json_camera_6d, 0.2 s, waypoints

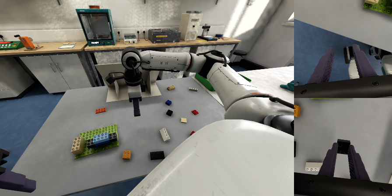R -52 61 498, 0 75 66, -15 -66 74, 25. L -329 243 245, 0 75 66, 78 -42 47, 45. Base. Head -39 41. Camera 496, 0 -75 -66
{"right": {"position": [-0.052, 0.061, 0.498], "rotation": [-0.988, 0.103, -0.111, -0.151, -0.657, 0.739], "gripper": 0.025}, "left": {"position": [-0.329, 0.243, 0.245], "rotation": [-0.628, -0.513, 0.586, 0.779, -0.416, 0.470], "gripper": 0.045}, "base": [0.000, 0.000, 0.000], "head": [-0.679, 0.720]}

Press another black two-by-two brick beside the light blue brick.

{"right": {"position": [-0.098, 0.088, 0.466], "rotation": [-0.977, 0.137, -0.162, -0.212, -0.646, 0.733], "gripper": 0.000}, "left": {"position": [-0.330, 0.243, 0.245], "rotation": [-0.628, -0.513, 0.586, 0.779, -0.417, 0.469], "gripper": 0.045}, "base": [0.000, 0.000, 0.000], "head": [-0.678, 0.720]}
